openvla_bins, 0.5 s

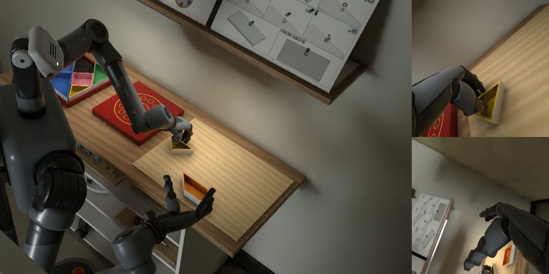R -43 127 1292, 13 -77 62, 91 35 24, 96, tips 17 -13 122, 29 106 123, 6 107 125, -18 107 121. L -92 18 1927, -8 68 73, -66 51 -55, 17, tips 17 -30 123, 25 -64 124, 6 -63 124, -13 -41 67. Base. Camera 1399, 12 -71 -69

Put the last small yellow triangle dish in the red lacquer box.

128 128 128 128 128 128 255 128 128 128 128 128 128 128 128 128 128 128 128 128 128 128 128 128 128 5 128 122 128 127 135 128 128 134 128 128 128 128 128 128 128
